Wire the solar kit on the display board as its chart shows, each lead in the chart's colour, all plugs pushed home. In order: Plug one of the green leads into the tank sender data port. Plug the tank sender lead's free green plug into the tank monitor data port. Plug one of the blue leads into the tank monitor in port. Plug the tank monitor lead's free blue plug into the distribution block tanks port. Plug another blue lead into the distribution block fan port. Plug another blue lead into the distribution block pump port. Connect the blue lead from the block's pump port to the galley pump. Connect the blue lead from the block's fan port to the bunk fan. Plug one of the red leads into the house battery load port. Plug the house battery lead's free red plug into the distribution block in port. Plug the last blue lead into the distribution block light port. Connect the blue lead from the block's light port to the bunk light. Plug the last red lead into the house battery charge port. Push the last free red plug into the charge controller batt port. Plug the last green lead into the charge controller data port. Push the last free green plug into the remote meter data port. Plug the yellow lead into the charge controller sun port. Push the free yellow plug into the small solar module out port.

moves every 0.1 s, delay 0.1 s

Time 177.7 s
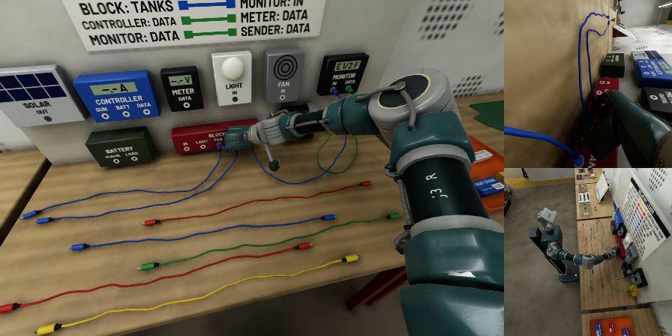C545 R487618400483567572403500477003t518534606i520558608m507545563r490543556l478542551e561539320 E488545

R498499505t501516491i501484490
R497498505t501518490i499483489
R497498507t501519489i502482487
R498497507
R499497506i504482488
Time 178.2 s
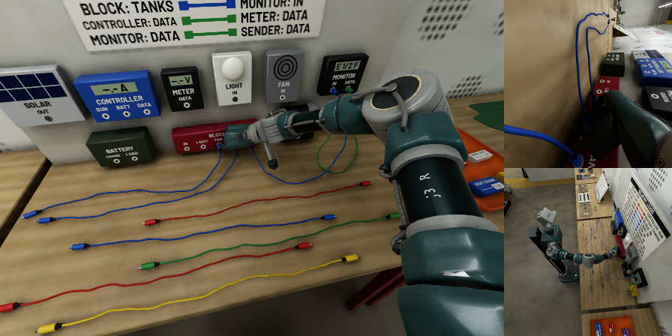C545 R486618402483567572403500477003t521533606i519557607m507545563r490543556l478542551e559540321 E488545

R499498506e498505501
R499499506e499506501
R499499507
R499498508
hold
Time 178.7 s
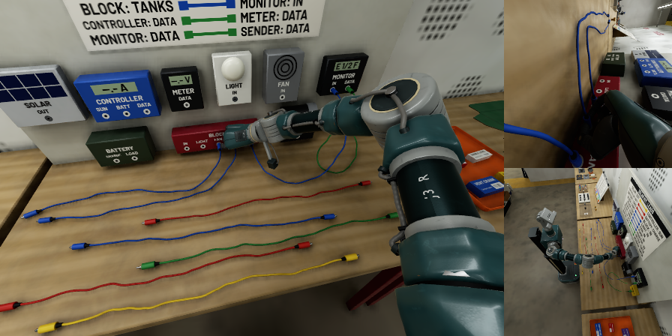C545 R485618403483567572403500477003t521533607i519557607m507545563r490543556l478542551e559541321 E488545

hold
hold
R500498506
R500498503
R501498501
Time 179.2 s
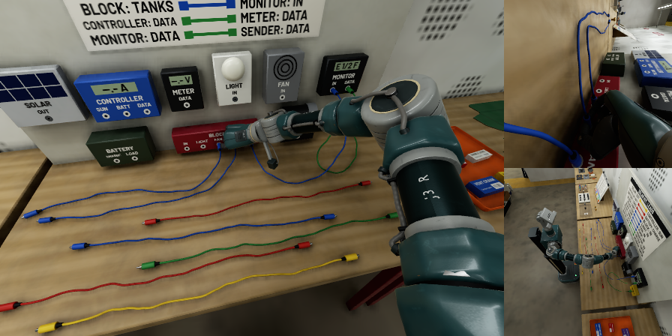C545 R486618403483566573403500477003t522533607i519557607m507545563r490543556l479542550e560542321 E488545

R501498499500500500500
R501497499504500501500
R502497499507500502500
R502496501506500501500
R501496503
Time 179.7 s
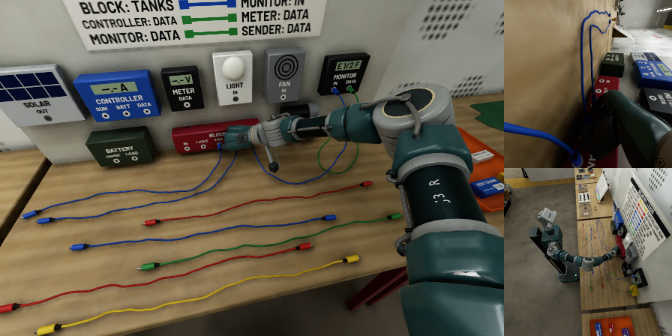C545 R486617402481562576403500476003t521534607i518557608m507545563r490543556l478542551e565545319 E488545

R500496504
R500496505
R501495506
R501495506501501500500
R501497506
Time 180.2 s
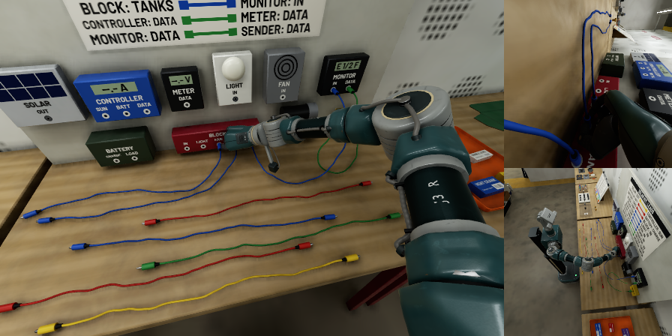C545 R486617403481561577403500476003t522533607i518557607m507545563r490543556l478542551e565546320 E488545

R500498507
hold
R500497508
hold
hold
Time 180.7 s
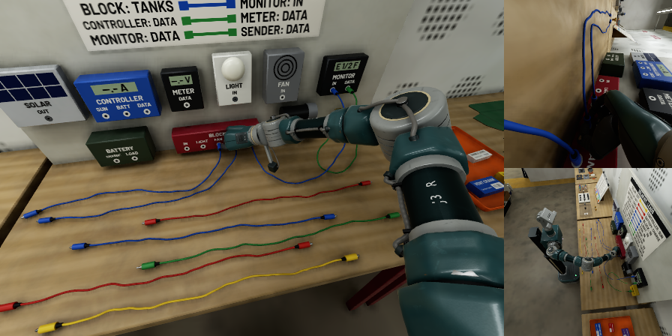C545 R486618403481561577403500476003t522533606i519557607m507545563r490543556l478542551e564546321 E488545

Rt499519489i504483490
R501497506t499510496i502491496
R502497503t499500500i500499500
R502497501t500499500i500501500
R502497498t499498500i499501500
Rt500497500i500502500
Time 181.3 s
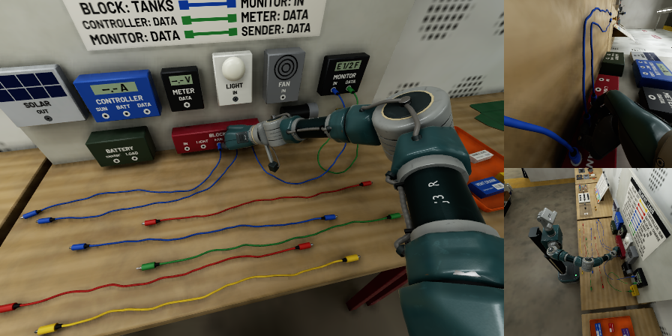C545 R486617403482561577403500477004t522532606i519559607m507545563r490543556l478542551e565546319 E488545

R501497496t500496500i500503499
R502491488t498494501i499508499m500499505r500499504l500499501
R504484478t497496500i499508500m500499506l501498505
R506477470t496498500i499505501m500500506r500497504l500499504
R507474465m500500506r500499505l501498504
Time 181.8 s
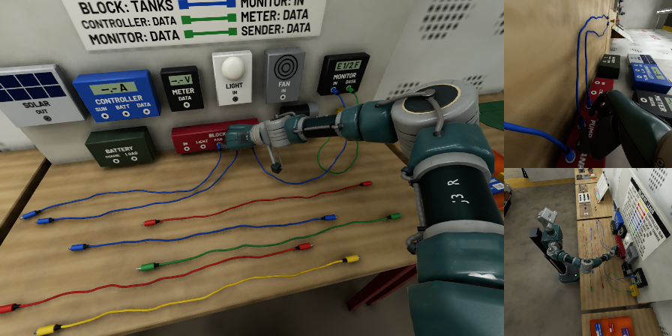C545 R488612397482560578403500477015t520526607i517567607m507544568r490542560l479540554e570542317 E488545

R507473462m500500505r500499505l501498503
R507473462r500501503l501499503
R506473462r500500502l500500502
R506474461
R507474460l500500501
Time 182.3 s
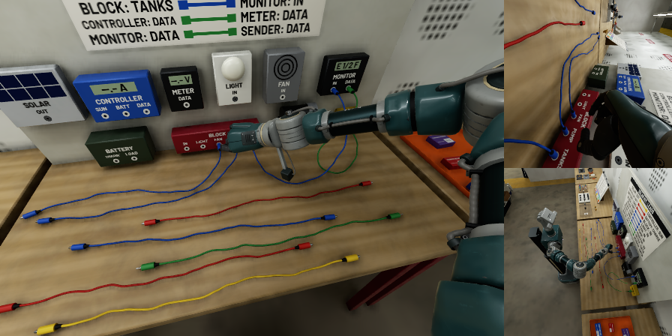C545 R492598377481560578403500477015t518526607i517568608m507544574r490540565l479539559e583530309 E488545

R507474460
R506478465m500500501
R505484473
R502491485
R500497494
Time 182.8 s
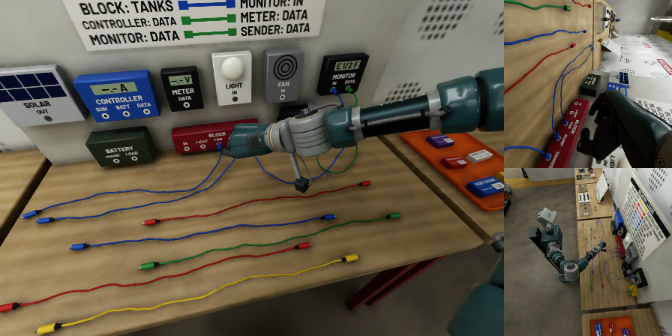C545 R496587360481560578403500477015t518526607i517568608m507544574r490540566l479539559e592520298 E488545

hold
hold
R499499499
B500506500
B500517500
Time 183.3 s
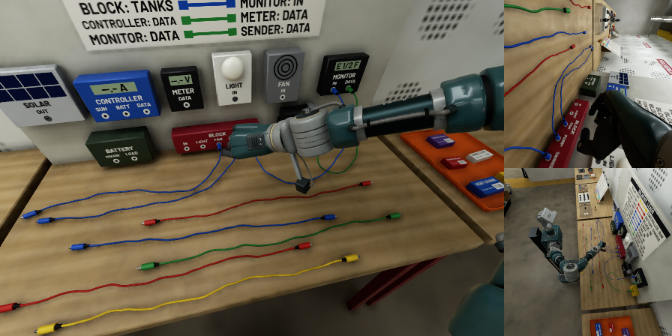C545 R496587359482561577403500477015t518526607i517568608m507544574r490540566l479539559e593519297 E488545

B500530500
B500542501
B500552501
B499559501
B499564501
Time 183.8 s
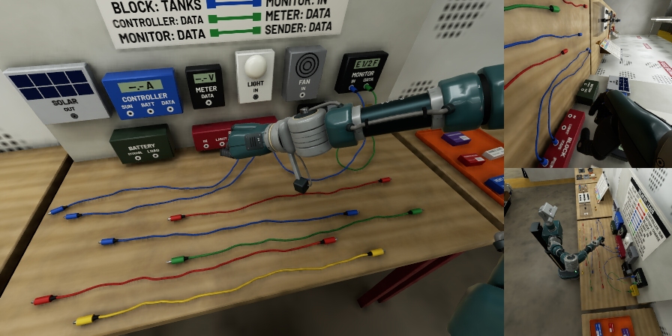C545 R495587359481561577403500477015t518526607i517568608m507544574r490540566l479539559e595518298 E488545

B499565501
B500565500
B500562500
B500556500
B499548501
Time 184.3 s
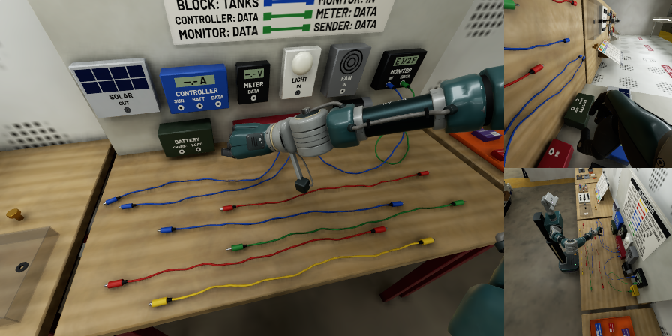C545 R496587359482561577403500477015t518526607i517568608m507544574r490540566l479539559e596518298 E488545

B499539501
B500528500
B500515500
hold
hold
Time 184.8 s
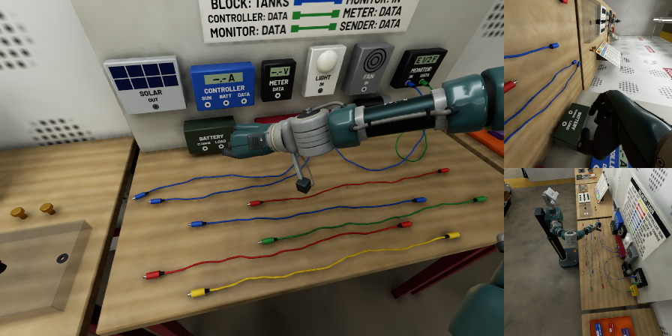C545 R496587360482561577403500477015t518526607i517568608m507544574r490540566l479539559e594519297 E488545

hold
hold
hold
hold
hold
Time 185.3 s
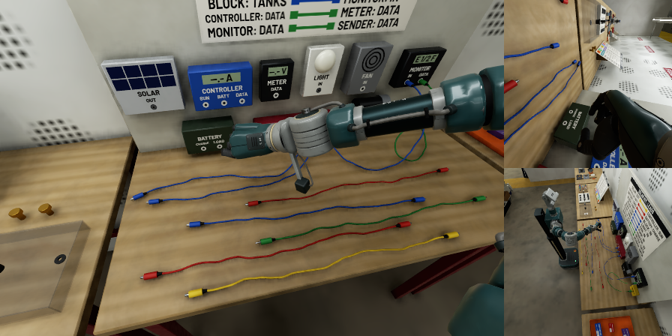C545 R496587359482561577403500477015t518526607i517568608m507544574r490540566l479539559e593518297 E488545

hold
hold
R498500499500501500500
R495502500498502501500
R490505501495505503500
R485507502492508504500
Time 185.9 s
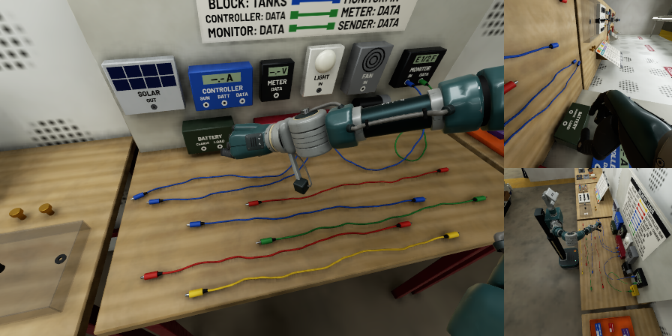C545 R495587360482562577402499478015t518526607i517568608m507544574r490540566l479539559e592519298 E488545

R480510501490510506500e485509516
R474512501488513508500
R469515500485516511500
R465517497482518513500e478526523
R462518495480519515500e474529523
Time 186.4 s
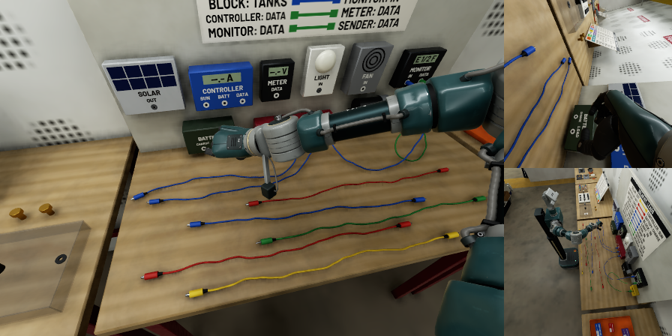C545 R486593361488573568401486497015t518526607i517568608m507544574r490540566l479539559e584526307 E488545

R458517492478521517500e474535522
R457518490477523519500e474541520
R458518488475525520500e473545517
R460518486474525520500
R463517485474526520500
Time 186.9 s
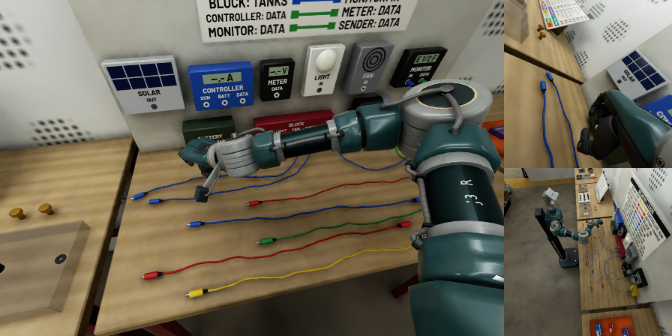C545 R462605355481592535421465550015t518526607i517568608m507544574r490540566l479539559e569544318 E488545

R466516486474526519500e476548505
R471514487475525517500e478547501
R477513488477523515500e481542498
R482512489479521513500e484537496
R486511491482519511500e487531495
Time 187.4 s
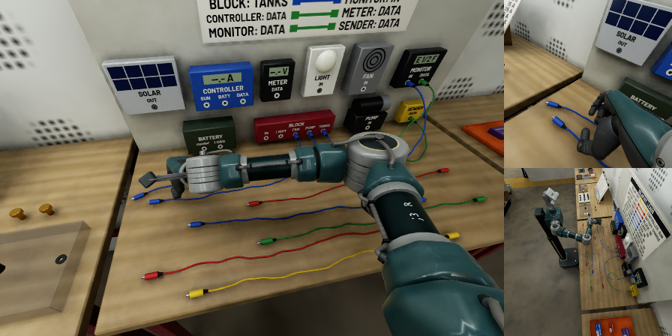C545 R445613348459591504464480591015t518526607i517568608m507544574r490540566l479539559e557568320 E488545

R490509493486515508500e489524495
R493506495490510506500e493516496
R496503496494506503500e496510497
Re498504499
hold
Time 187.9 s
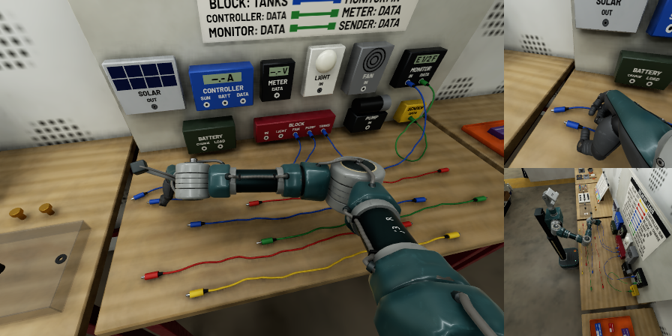C545 R440617344446584494489500599015t518526607i517568608m507544574r490540566l479539559e552580318 E488545

hold
hold
R492502498501499500500
R485505498501498500500
R481511497500497500500
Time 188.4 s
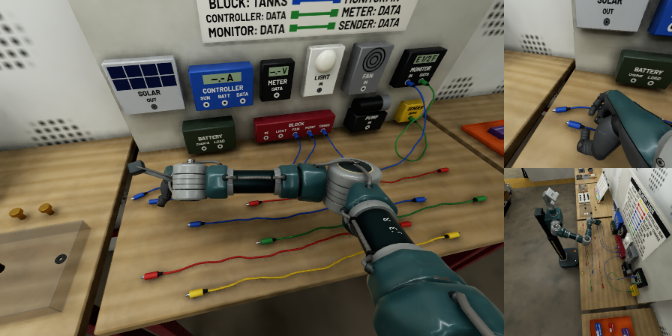C545 R438618344446584494489500599015t518526607i517568608m507544574r490540566l479539559e551580318 E488545

R483516497
R489519498501499501500
R495518498e496508497
R498513499
R499508499500500500500
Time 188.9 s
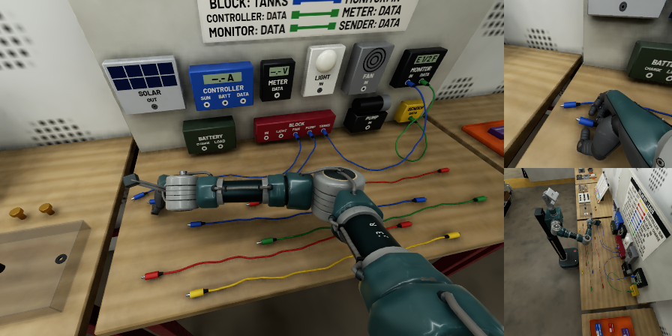C545 R432626344446584493486499599015t518526607i517568608m507544574r490540566l479539559e545584317 E488545

hold
Rt499501500i500499500m499500500
Rl500501501
Rr499500501
hold
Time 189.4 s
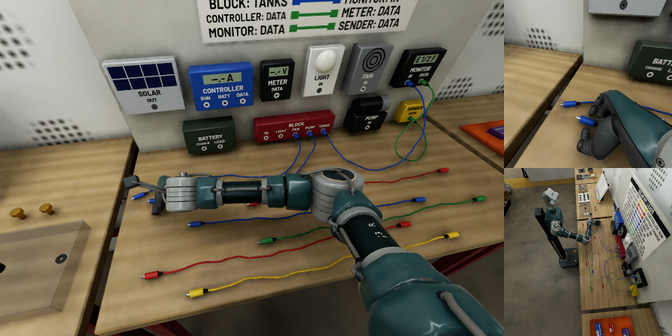C545 R432627344446584493486499599015t518526607i517567608m506544574r490540566l479539560e545585317 E488545

hold
hold
R500502499t500505500i501495500
R500500499
Ri501495500
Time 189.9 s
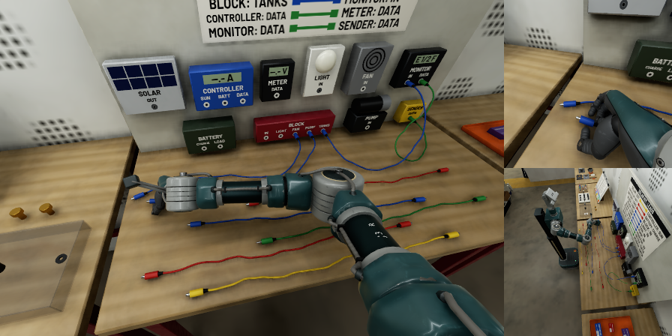C545 R432627344446584493486499599011t518528607i518565608m506544574r490540566l479539560e545585317 E488545

Ri500495500r501500500
Rt500501500i500495500
Rt500502500i500495500
Rt500503500i501495500
R499498499t500501500i500499500
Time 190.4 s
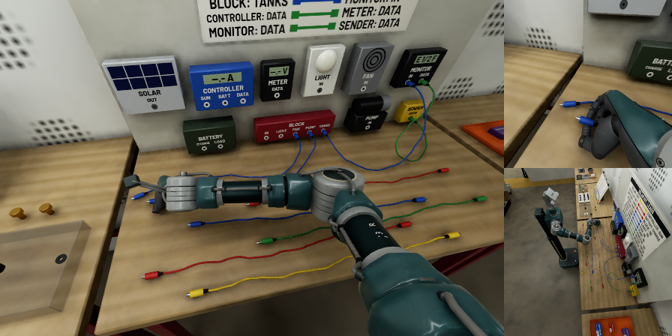C545 R432627344446584493486499599005t518532607i518559608m506544574r490540566l479539560e545585317 E488545

R499490499t500508496i501492495m500500499r500500498l500500498
R500479499t502515492i503485491m501500497r500500497
R502465499t502513494i503487493l501500497
R505454500t501508496i502491495m500500497r500500497e505475508
R508451500m500500497r500500497l501500497e507469509
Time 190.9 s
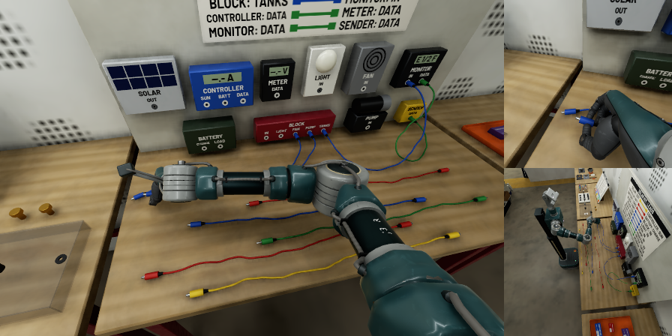C545 R433616344445583493486499599001t518534606i518557608m507544571r491540563l479540557e546581318 E488545

R510452500t501510495i502490494m500500497
R511460500t501509496i502491495m500500497r499500497l500500498
R510469500m500500497l500500498
R505483500m500500497r500501497l500500498
hold
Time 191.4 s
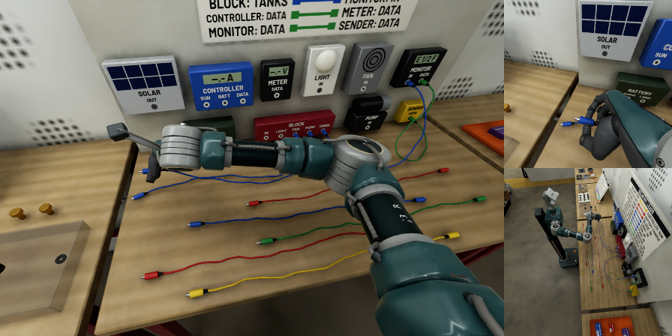C545 R438596344445583493486499599002t518534606i520557608m506544566r490540559l479540554e550569321 E488545

Rm500501498r500501498l500501498
hold
hold
Rm500501499r500502499l500501499
B500496500
B500487500
